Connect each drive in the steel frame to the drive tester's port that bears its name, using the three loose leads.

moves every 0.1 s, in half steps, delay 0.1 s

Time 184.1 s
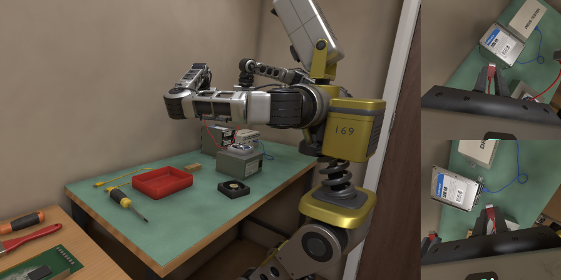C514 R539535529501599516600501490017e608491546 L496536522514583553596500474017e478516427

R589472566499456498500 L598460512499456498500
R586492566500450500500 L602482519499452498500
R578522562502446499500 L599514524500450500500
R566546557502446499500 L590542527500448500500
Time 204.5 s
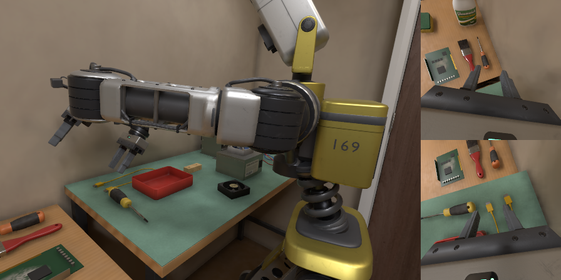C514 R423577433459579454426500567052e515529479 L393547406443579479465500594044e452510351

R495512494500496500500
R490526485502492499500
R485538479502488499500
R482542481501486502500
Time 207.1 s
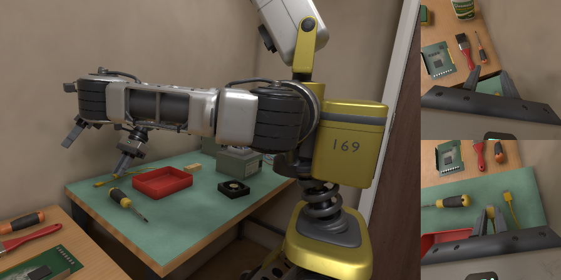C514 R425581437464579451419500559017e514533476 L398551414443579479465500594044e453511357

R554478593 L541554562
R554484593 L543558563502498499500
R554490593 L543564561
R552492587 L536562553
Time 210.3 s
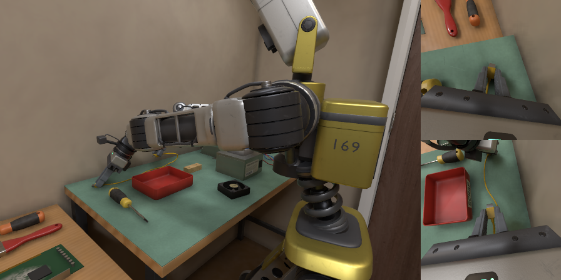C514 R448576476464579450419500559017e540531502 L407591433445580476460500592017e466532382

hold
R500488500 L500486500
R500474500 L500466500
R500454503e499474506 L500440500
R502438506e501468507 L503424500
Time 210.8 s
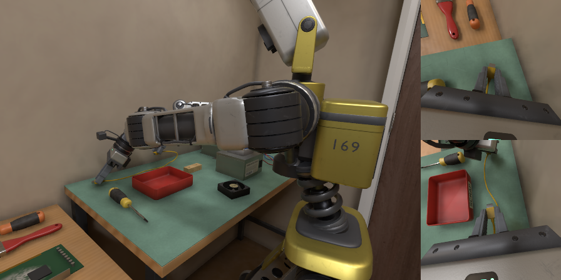C514 R448572476464579450419500559017e540530502 L408587433445580476460500592017e465530381

R503424510500502500500e505460509 L505404503499502498500
R504414515500506500500e505460509 L507390505499504498500
R506408523500512500500 L511384507500508500500
R508408532500520500500 L516384507500510500500
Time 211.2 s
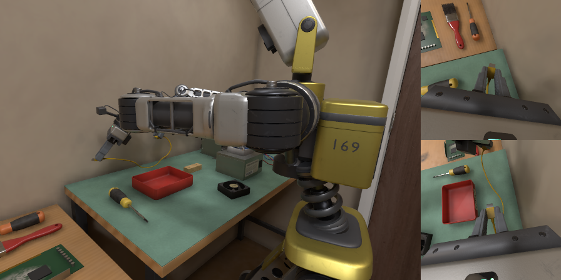C514 R449555479462579452421500561017e541521504 L409565434445580477462500593017e462520378

R511408538500524500500 L520386512500510500500
R512410545500528500500 L523388515500510500500
R513412557500532500500 L530390517500514500500
R517414564500534500500 L534394519500516500500
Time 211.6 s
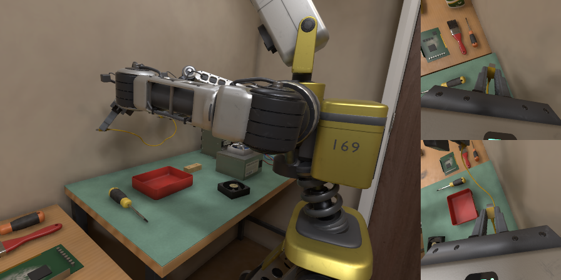C514 R451535488453579460435500576017e545513506 L413540437443580482470500595017e461507377

R518424566500536500500 L534406519500514500500
R516440562500536500500 L531424518500514500500
R511458551500528500500 L524446516500512500500
R508474535500520500500 L517466512500508500500
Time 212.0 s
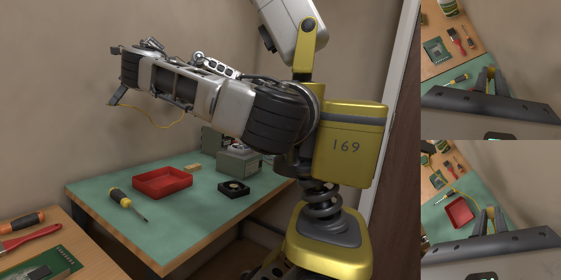C514 R455520502444579473457500590017e551505508 L421521441441580489481500598017e464496378

R504488517500512500500 L508484506500504500500
L501496502500502500500
hold
hold
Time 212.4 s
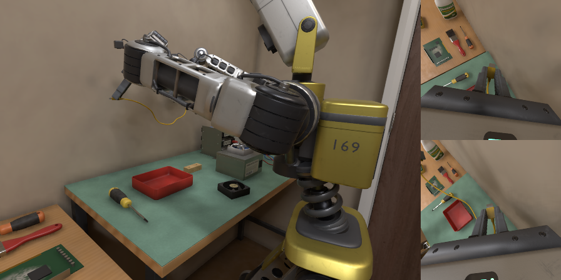C514 R456517505443579477463500593017e552504508 L422518442441580491484500599017e465493378

R500500500
B499500500
B492500500
B480500500
B465500500
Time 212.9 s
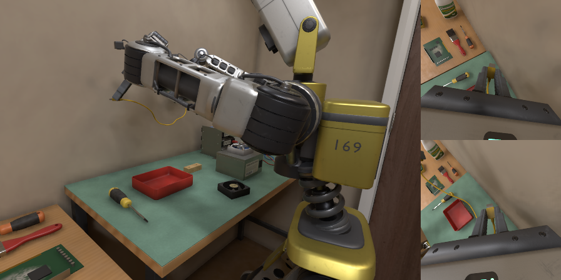C514 R456517505443579477463500593017e553504508 L423518441442581491484500599017e466493378

B453500500
B445500500
B441500500
B440500500
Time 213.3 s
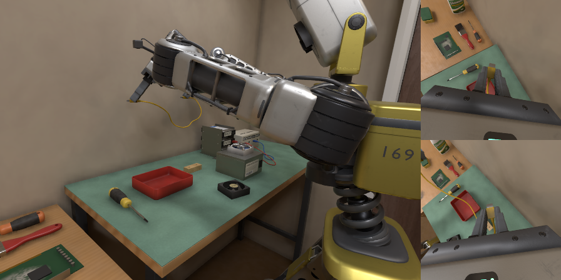C514 R476517494443579477463500593017e570504499 L443518431441580491484500599017e483493369

B444500500
B452500500
B464500500
B477500500
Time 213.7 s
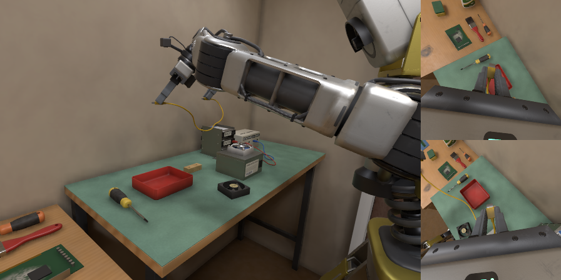C514 R498517484442579477463500593017e592504488 L464517420441580491484500599017e505493358

B491500499
B499500493
B501500483
B500500470
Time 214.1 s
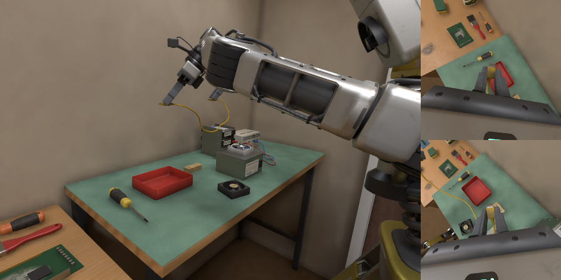C514 R502517483443579478465500594017e598504485 L468518421441581492486500599017e510493356

R504498502 L504498502 B499500458
B499500448
R503500503 L501500502 B498500440
L501500502 B498500433
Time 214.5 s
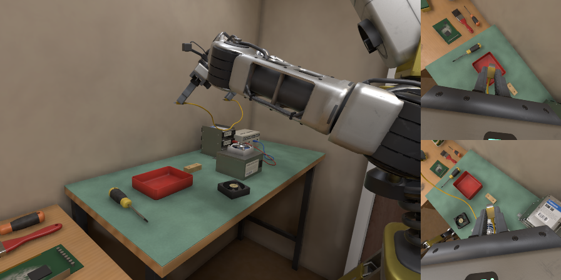C514 R520517497440579486478500597017e613504486 L478518439441580499499500600017e511493368

B498500428
L501498502 B498500425
R500500500 B498500424
B498500425
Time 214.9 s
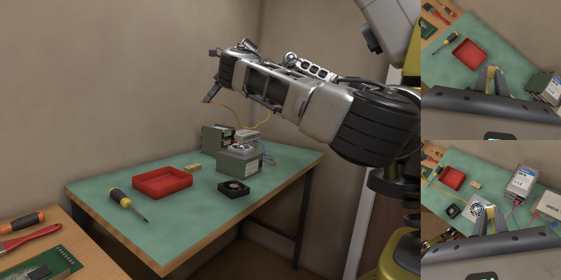C514 R554517512438579500500500600017e641504481 L499518465442580512521500598017e515493388

B499500428
B499500433
B499500441
R499500498 L499500498 B499500450
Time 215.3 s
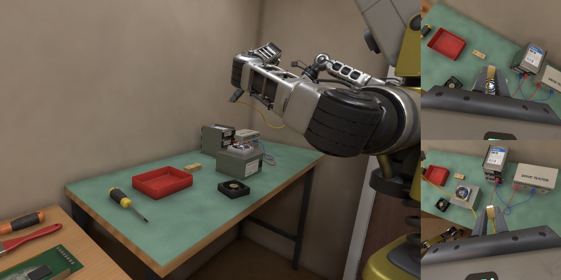C514 R584517519439579511519500598017e667504470 L522518483445580523540500592017e524493407

B499500460
R497500500 B499500471
R497500500 B499500484
R494500499 L496500498 B502500495
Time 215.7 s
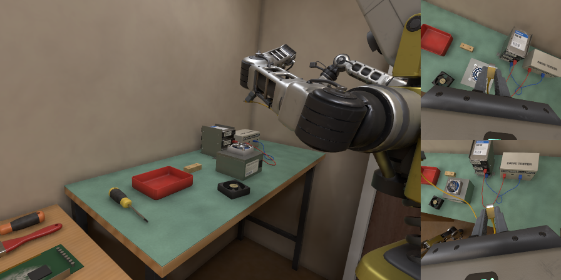C514 R606517520441579519532500595017e681504461 L540518493449580530551500586017e531493417

B511500502
B525501504
B538501505
R499504506 B549500506
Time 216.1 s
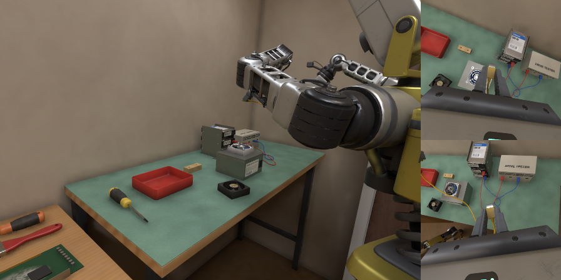C514 R602517526441579519531500595017e679504465 L536517499449580531551500586017e529493421

B556500508
B560500508
B559500508
B554501507
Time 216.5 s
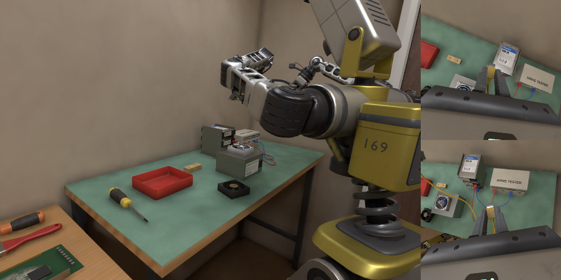C514 R588517549441579518529500596017e667504488 L522518520448580529549500587017e518493441

B546501506
B535500505
B522500503
hold
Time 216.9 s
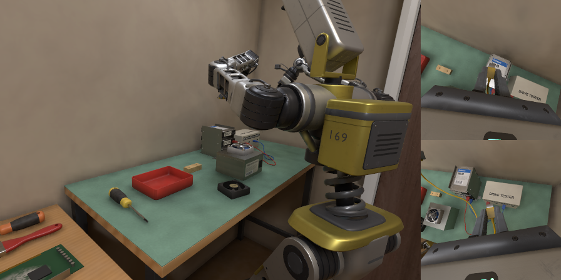C514 R577517566441579516527500596017e656504509 L512518536448581528548500588017e508493458

hold
hold
hold
hold
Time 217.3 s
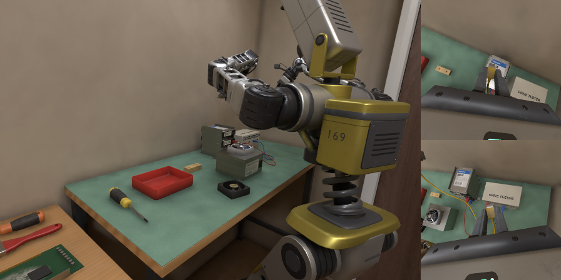C514 R577517566441579517527500596017e655504510 L512517536448580528548500588017e507493460

hold
hold
hold
hold
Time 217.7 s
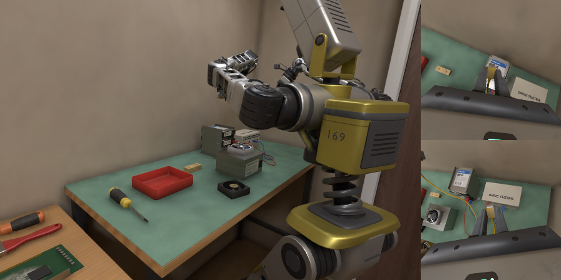C514 R577517566441579517527500596017e655504510 L512518536448580528548500588017e507493460

hold
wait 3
R501500502 L503500500
R502506509500504500500 L514502498500502500500
R505514519500510500500 L527508498500506500500
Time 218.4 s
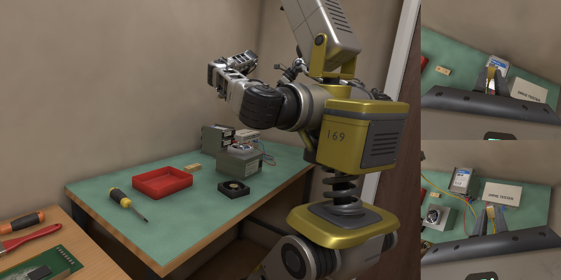C514 R577517566441579517527500596017e655504510 L512518536448580528548500588017e507493460

R509536529500516500500 L544520497500508500500
R512560537500520500500 L557532497500510500500
R514584538500522500500 L563546497500510500500
R512598537500522500500 L561556496500510500500
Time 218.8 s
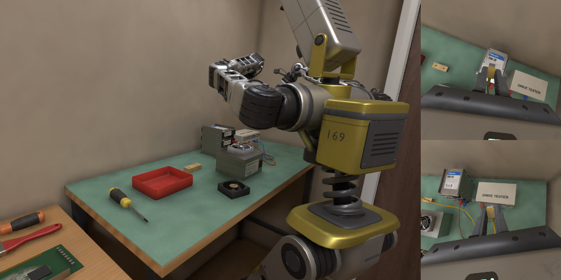C514 R578523571442579522536500593017e656507510 L519520536449580531552500586017e509495461

R511606535500520500500 L556562495500510500500
R510606534500518500500 L550566497500510500500
R509606529500518500500 L543570498500510500500
R505606525500518500500 L538572499500510500500
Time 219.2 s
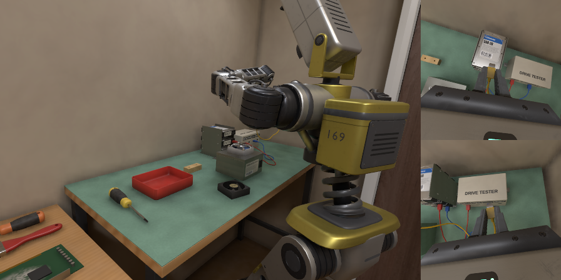C514 R581547580447579531551500586017e658515510 L533535535451580535559500581017e511502463

R503596519501518502500 L528568500500508500500
R502580514500514500500 L520562499500506500500
R502560509502508499500 L510550499500504500500
R499542506502504499500 L504538502
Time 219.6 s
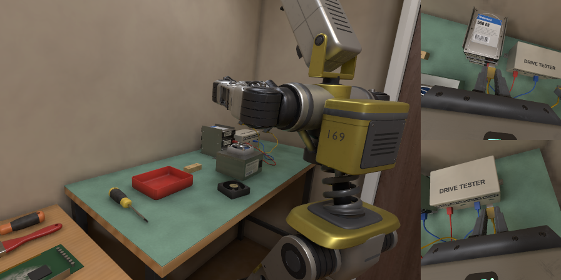C514 R582568584451579538561501579017e657523510 L540550534453580538563500577017e512510465

R500526503500502500500 L501526502
R500516503 L500516500
L500508500
hold
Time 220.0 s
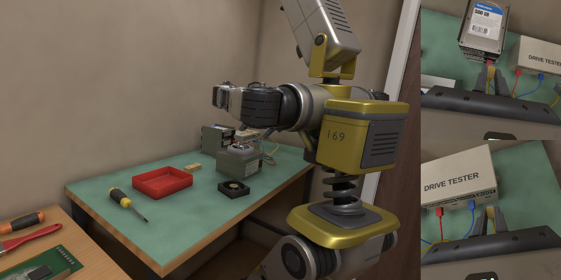C514 R582575585452579539563500578017e656526510 L540556535454580539564500577017e513513465

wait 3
R500500500
hold
hold
R497508500 L496506501
R493516501 L493514504
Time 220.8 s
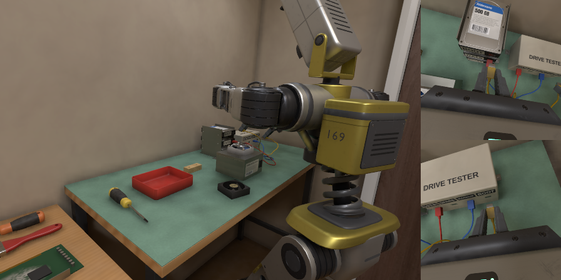C514 R582575585452579539563500578017e656526510 L540556535454580538564500577017e513513465

R490522503 L488520505
R488520507500502500500 L487522506
R487516506 L486516509
R490510506 L488508510
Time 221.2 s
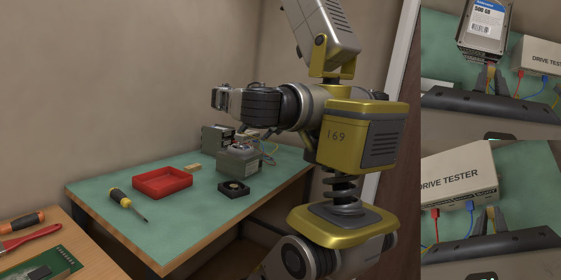C514 R580579586452579539563500577017e653528511 L538560536454580538564500577017e512515465

R491504508 L489502509
R489500509 L489500509
R489498509 L489500509
R491498508 L491500508
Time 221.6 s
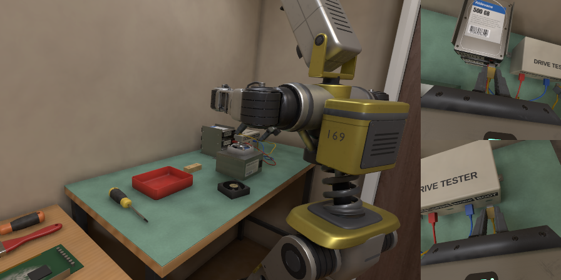C514 R578580588452579539564500577017e650528511 L536561538454580538564500577017e511515464

R491500508 L490500506
R491500508 L490498506501500502500
R486500509503500503500 L488498510503500503500
R485500513 L482498515504500505500
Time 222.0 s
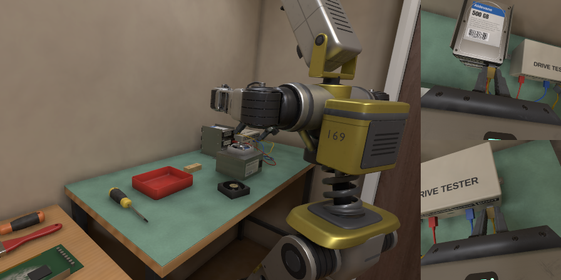C514 R576580589453579539564500577017e647529512 L534561539454580538564500577017e511515464

R480500514504500505500 L479498518
R477500516 L474498522507500505500
R480500514504500505500 L475498521
L475498521
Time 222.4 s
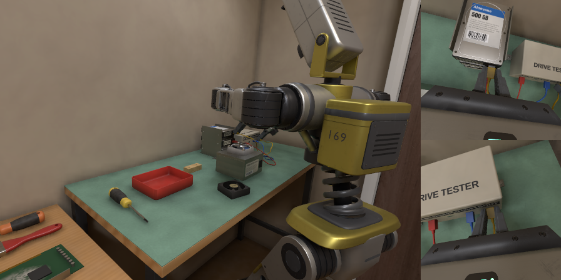C514 R575580590452578540564500577017e644529512 L534561539454580539565501576017e511516464

hold
hold
R492500506503500503500 L491498508503500503500
R500500500500500500500 L498498501500500500500
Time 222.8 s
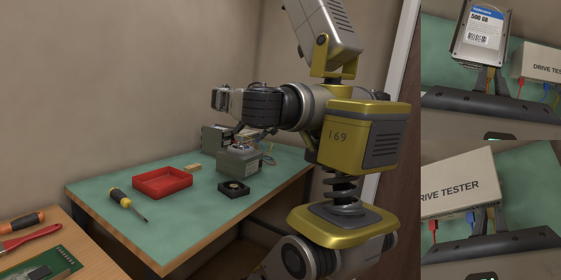C514 R575580590452578540564500577017e644529513 L533561540453579539565500576017e511516464

R502500499 L502498499
R500500497500500500517 L500500497501500502517
hold
hold
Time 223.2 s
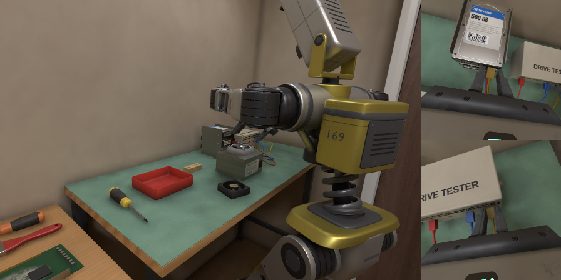C514 R575580590452579539564500577031e645529513 L533561540453579539564500576034e511515464

hold
R503500500 L501498502
R504488499 L503488497
R506472495e516480500 L506476495
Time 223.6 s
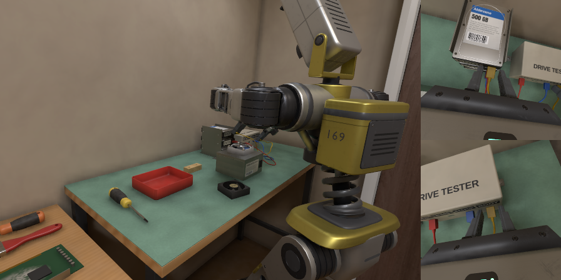C514 R575580590452579539564500577034e646529512 L533561540453579539565501576034e511515464

R515450490 L513462487
R527432485 L522452476
R542414478 L530450464
R552402472 L535456455
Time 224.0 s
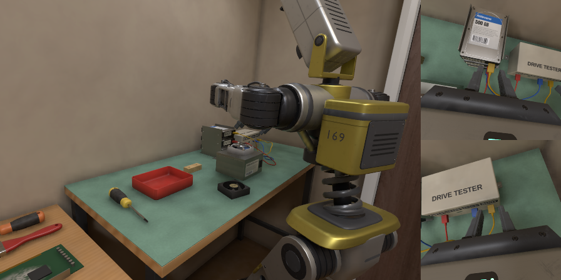C514 R579568587452578540564500577034e652523512 L537552536453579539565500576034e511511464

R553410474 L537466454
R546426477500498500526 L532476457500500500526e502478499
R534448482 L527482470e503472497
R524466485500500500500 L519486479e506470498
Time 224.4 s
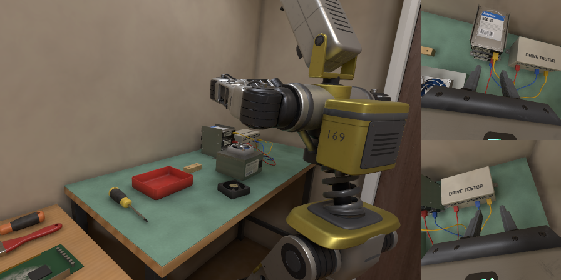C514 R590550582452578540564500577055e664516508 L544545526453579540565500576057e510507464

R512484493 L509492489499500498500e503478497
hold
hold
hold
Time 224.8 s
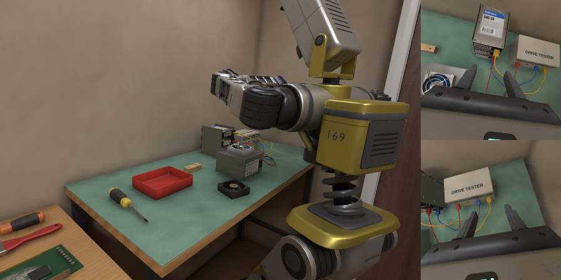C514 R592546580452578540564500577060e667515506 L546544524454579539565500576060e511502463

hold
hold
hold
hold
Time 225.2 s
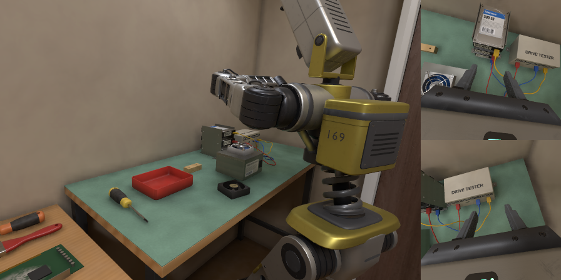C514 R592547581452578540564500577060e667515506 L546544524454580539565500576060e511502463

hold
hold
hold
hold
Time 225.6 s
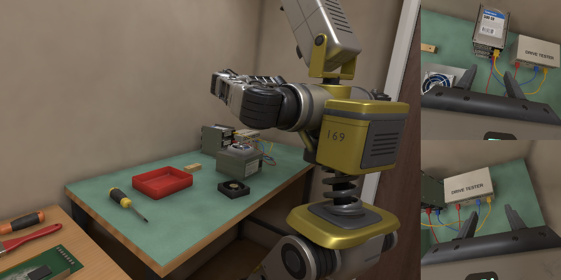C514 R592547581452578540564500577060e667515506 L546544524454580539565500576060e511502463

done
